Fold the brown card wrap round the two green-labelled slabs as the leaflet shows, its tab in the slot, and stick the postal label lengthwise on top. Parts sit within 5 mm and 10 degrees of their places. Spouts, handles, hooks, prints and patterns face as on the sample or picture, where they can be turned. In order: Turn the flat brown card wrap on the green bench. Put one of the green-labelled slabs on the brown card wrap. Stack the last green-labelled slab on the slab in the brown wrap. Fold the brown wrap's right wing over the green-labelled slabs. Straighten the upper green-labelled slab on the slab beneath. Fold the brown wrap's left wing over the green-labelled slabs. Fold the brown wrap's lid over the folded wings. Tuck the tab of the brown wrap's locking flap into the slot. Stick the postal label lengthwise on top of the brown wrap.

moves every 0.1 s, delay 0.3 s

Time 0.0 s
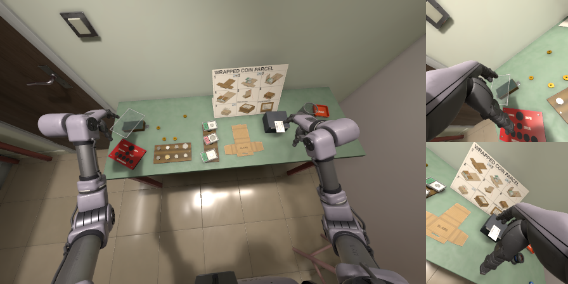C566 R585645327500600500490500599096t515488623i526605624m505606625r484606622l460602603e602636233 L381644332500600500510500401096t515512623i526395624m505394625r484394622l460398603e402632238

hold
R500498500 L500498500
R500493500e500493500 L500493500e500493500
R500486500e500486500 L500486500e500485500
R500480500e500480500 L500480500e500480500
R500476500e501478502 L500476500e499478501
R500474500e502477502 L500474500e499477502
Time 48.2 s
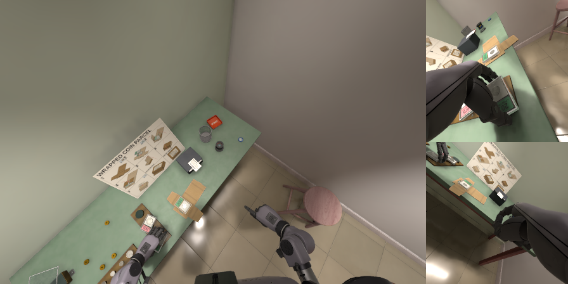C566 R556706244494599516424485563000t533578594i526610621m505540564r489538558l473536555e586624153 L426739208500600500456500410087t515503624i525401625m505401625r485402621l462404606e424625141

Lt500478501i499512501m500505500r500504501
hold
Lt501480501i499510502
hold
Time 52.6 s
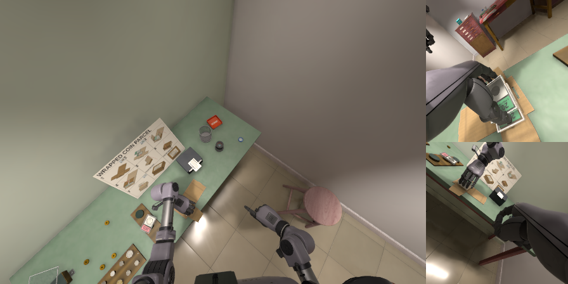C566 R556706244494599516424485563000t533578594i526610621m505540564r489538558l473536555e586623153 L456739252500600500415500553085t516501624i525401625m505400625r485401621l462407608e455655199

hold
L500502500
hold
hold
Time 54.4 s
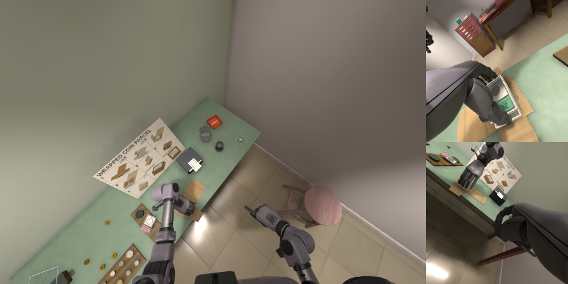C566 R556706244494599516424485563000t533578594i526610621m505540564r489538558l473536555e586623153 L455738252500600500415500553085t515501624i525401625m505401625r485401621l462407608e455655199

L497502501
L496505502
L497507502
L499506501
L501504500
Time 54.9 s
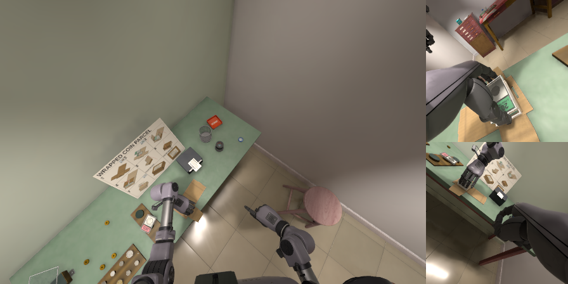C566 R556706244494599516424485563000t533578594i526610621m505540564r489538558l473536555e586623153 L455738252500600500415500553085t515501624i525401625m505401625r485401621l462407608e454656200

L502502499
hold
hold
hold
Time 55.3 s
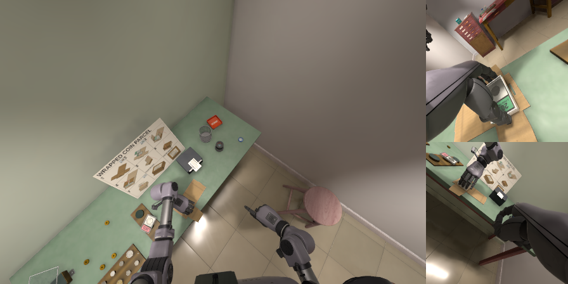C566 R556706244494599516424485563000t533578594i526610621m505540564r489538558l473536555e586623153 L454741252500600500415500553085t515501624i525401625m505401625r485401621l462407608e454656201

Lt501485501i500507502m500504501
Lt500495500i500502500m500501500r500501500
Lt500501500i500500499m500500499r500499500
Li500499500m500499500l500499500
Lr500499500l500499499
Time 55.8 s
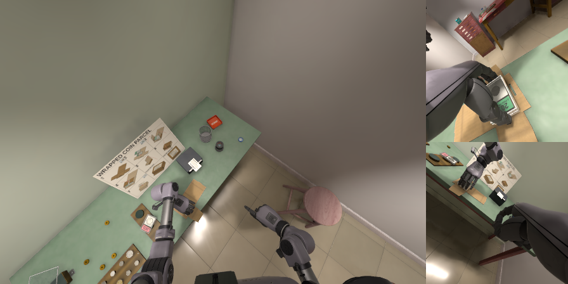C566 R556706244494599516424485563000t533578594i526610621m505540564r489538558l473536555e586624153 L455741252500600500415500553086t515501624i525400625m505400626r485401621l462407608e454656201

Lt500500501i500499500m500499500r500499500l500498499
Lt500503500i500498500m500497500r500497500l499496498
Lt500508499i500495499m500495500r499494500l498491496
Lt500508498l498491496
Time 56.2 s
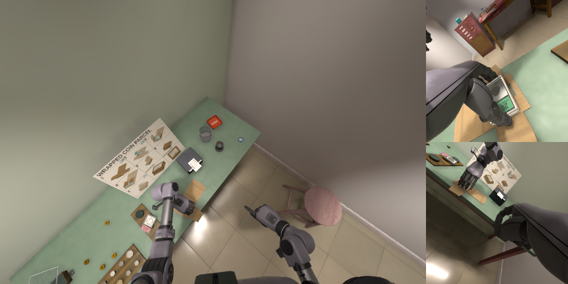C566 R556706244494599516424485563000t533578594i526610621m505540564r489538558l473536555e586623153 L455741252500600500415500553090t515504624i525399625m505399625r484399621l463408608e454656201

hold
Lm500499500l499497498
Lt500501500
hold
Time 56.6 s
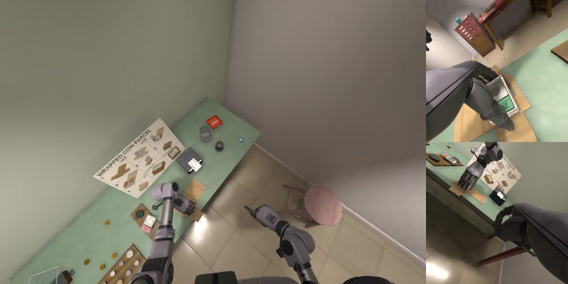C566 R556706244494599516424485563000t533578594i526610621m505540564r489538558l473536555e586623153 L455741252500600500415500553096t515512623i526394624m505394625r484394621l461400604e454656201

hold
hold
hold
hold
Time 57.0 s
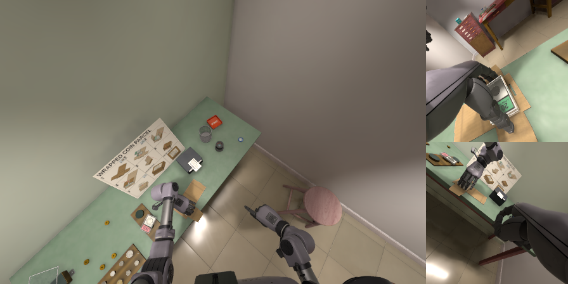C566 R556706244494599516424485563000t533578594i526610621m505540564r489538558l473536555e586623153 L455741252500600500415500553096t515513623i526394624m505394625r484393621l461401605e454656201

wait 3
L501499500
hold
L500497500
L499491500
L500486500
L500487499
L500492500
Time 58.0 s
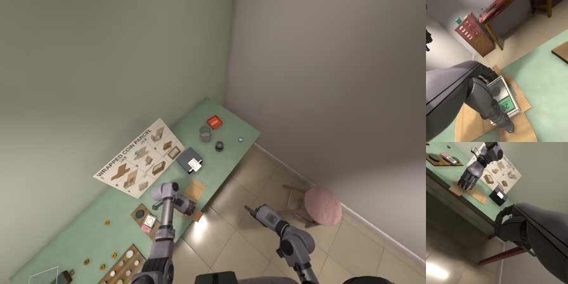C566 R556706244494599516424485563000t533578594i526610621m505540564r489538558l473536555e586624153 L455740252500600500415500553096t515513623i526394624m505394625r484393621l461401605e454656200

hold
hold
L500500500
hold
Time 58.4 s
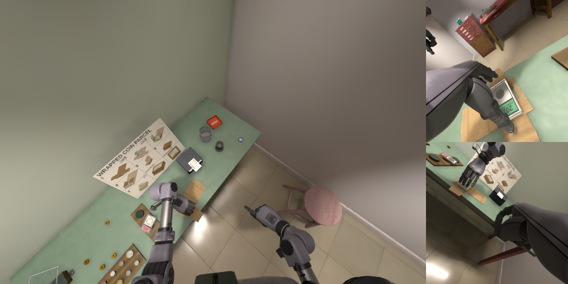C566 R556706244494599516424485563000t533578594i526610621m505540564r489538558l473536555e586624153 L455735252500600500415500553096t515513623i526394624m505394625r484393621l461401605e455655198

L500499500500499499500
R498502498500499500500 L500497500500497499500
R496506495499498500500 L500494500500494498500
R493510492499497500500 L500491499500489497500
R491512490499496500500 L500489499500486495500
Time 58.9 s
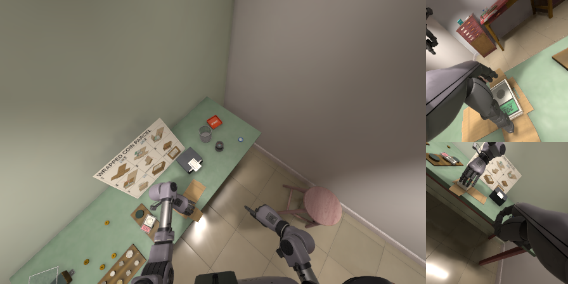C566 R556706244494599516423485562000t533578594i526610621m505540564r489538558l473536555e585624153 L455734252500600500414500552096t515513623i526394624m505394625r484393621l461401605e454655198

R489514488499496500500 L502490497500483494500
R490516487498495500500 L505493496500482494500
R489516487498495501500 L509497493500482494500
R490516487498495501500 L512500491501482494500
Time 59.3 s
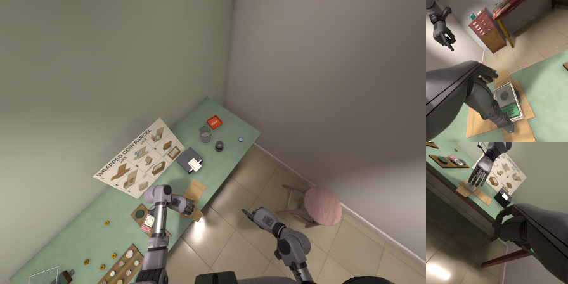C566 R552711240494599514420486558000t533578594i526610621m505540564r489538558l473536555e580625152 L455730252507600501406506534096t515513623i526394624m505394625r484393621l461401605e449655191

R489516486498495500500 L513502489501482494500
R489516487499495500500 L513503489500482494500
R488516487499495500500 L513503490500481494500
R489516487498495500500 L513504490501482494500
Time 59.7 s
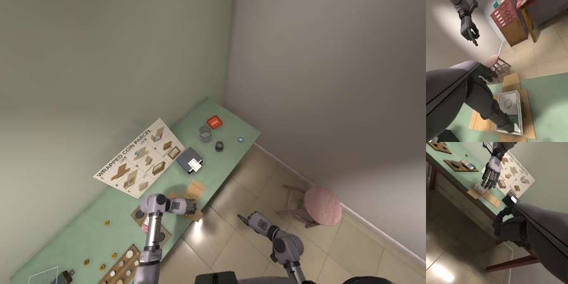C566 R548718234492599511416488553000t533578594i526610621m505540564r489538558l473536555e575627152 L460730248514599504401514508096t515513623i526394624m505394625r484393621l461401605e446653181

R489515487498495500500 L513504490501482494500
R489515487498495500500 L513503490500482494500
R489516487498494500500 L514503489500482494500
R489516487499494500500 L513503489501482494500
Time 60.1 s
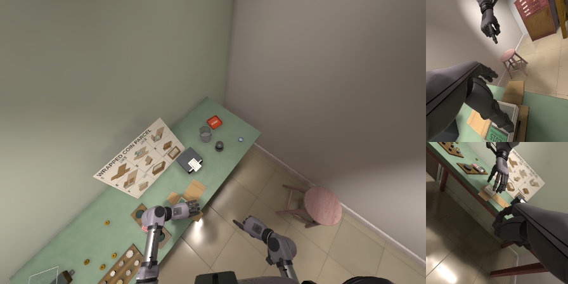C566 R543725228491599508412488546000t533578594i526610621m505540564r489538558l473536555e569629153 L466731244521597509404522481096t515513623i526394624m505394625r484393621l461401605e446649171

R490515488499495500500 L513503490501482494500
R490514488498496501500 L512503491500483495500
R493511491498497501500 L510502493500487496500
R496508494499497500500 L507501495501492497500
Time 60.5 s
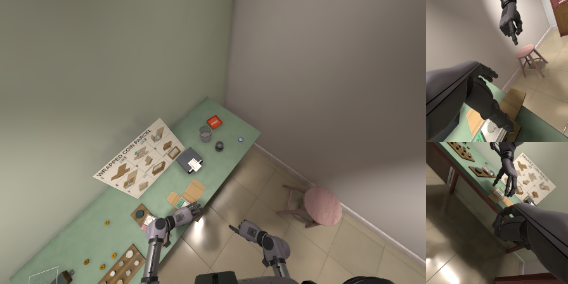C566 R538732223491599506409489539000t533578594i526610621m505540564r489538558l473536555e564631154 L472732240526595516415531457096t515513623i526394624m505394625r484393621l461401605e449645162

R497504497 L503501497501496499500
hold
hold
hold
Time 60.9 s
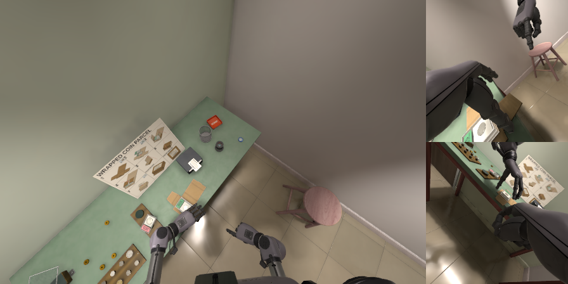C566 R536735220490599504407489536000t533578594i526610621m505540564r489538558l473536555e562633156 L475733238528594520424534445096t515513623i526394624m505394625r484393621l461401605e451643158

hold
Lt505497501i500498499m500499500
Lt534476502i501488495m500491499r500497499l499496498
Lt557446489i502479488m500478494r499486495
Lt551421469i504469477m500468488r498476489l498489493
Lt513413454m500470485r497474485l496483487
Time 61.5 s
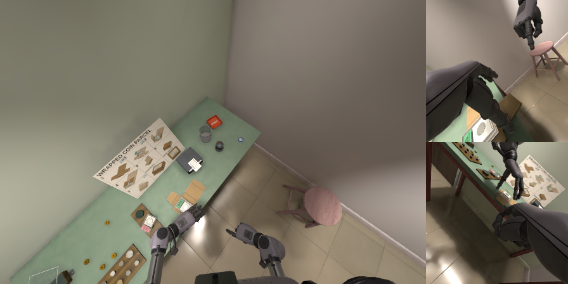C566 R536735220490599504407490536000t533578594i526610621m505540564r489538558l473536555e562633156 L475733238528594520424534445096t519510624i526393624m505393625r484393621l461401605e452643158

Lt485437463i502485486m500477484r498482487l496484486
Lt479468481r499490491l498489489
Lt488491496i500499499m500496496l499494493
Lt495503506i500502502m500525517r501508507l499498497
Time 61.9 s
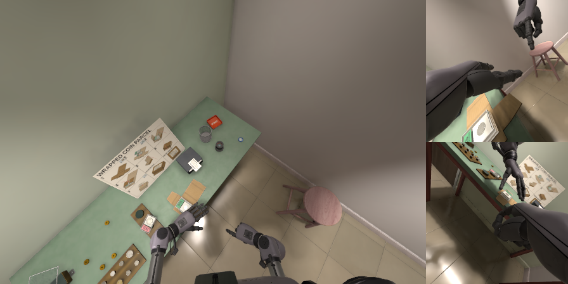C566 R536735220490599504407490536000t533578594i526610621m505540564r489538558l473536555e562633156 L475733238528594520424534445043t577417586i529364605m505356611r481366608l458386595e452643158

Lt492511514i499512510m500581517r505548520l505521513
Lt484516516i498517512m500605477r508592498l514564510
Lt476517512i498516511m500576440r507588451l516580476
Lt483509504i499510505r503547438l511555453
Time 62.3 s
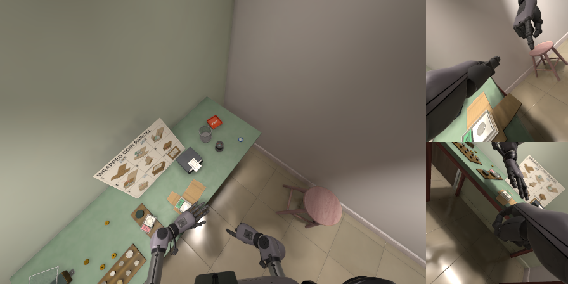C566 R536735220490599504407490536000t533578594i526610621m505540564r489538558l473536555e562633156 L475733238528594520424534445022t558402580i529365606m505366618r481366608l457382590e452643158

Lt492505500
Lt497504500m500500494
Lt498503501i500504501m500499498r500500497l500500494
Ll500499496 B502503501
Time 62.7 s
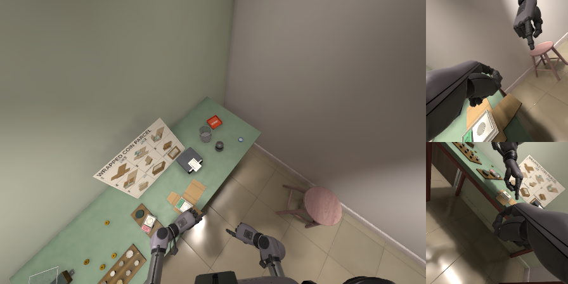C566 R536735220490599504407490536000t533578594i526610621m505540564r489538558l473536555e562633156 L475733238528594520424534445000t535419594i527385620m505460567r489463565l474465565e452643158

B508513505
B515527510
B521540514
B525547516
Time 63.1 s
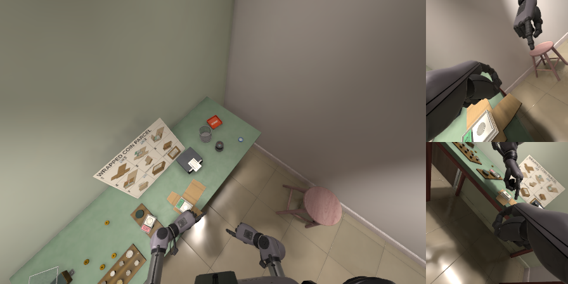C566 R535735220490599504407490536000t533578594i526610621m505540564r489538558l473536555e560633157 L475733238528594520424534445000t533422594i527389621m505460564r489463559l473465555e450643159

B526548517
B524542515
B519533512
B511520507
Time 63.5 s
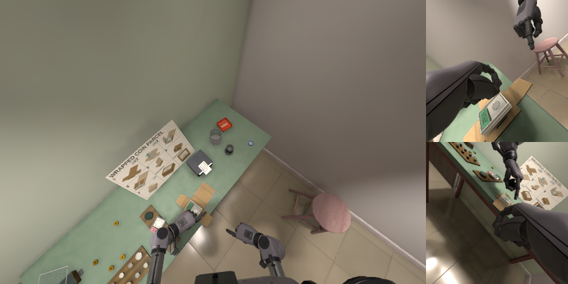C566 R525734217490599504408489536000t533578594i526610621m505540564r489538558l473536555e549632154 L465732235527594520423534446000t533422594i526390621m505459564r489463559l473464555e439642156

hold
hold
R502500499
hold
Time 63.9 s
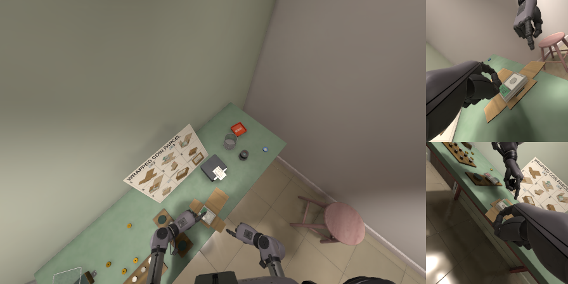C567 R535730219490599504407489536000t533578594i526610621m505540564r489538558l473536555e562627154 L475727237528594520423534446000t533422594i526390621m505459564r489463559l473464555e452637156

hold
hold
R501510501 L501513501
R501519503 L502526502
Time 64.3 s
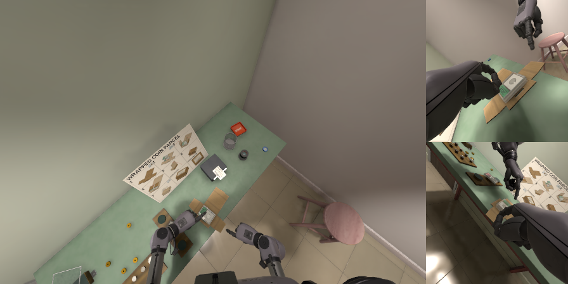C567 R537730218490599504407489536000t533578594i526610621m505540564r489538558l473536555e563627154 L477727236528594520423534446000t533422594i526390621m505459564r489463559l473464555e453637156

R501521504 L501527503
R501519503 L498522500
R500516501 L496518497
R499512501 L496514497
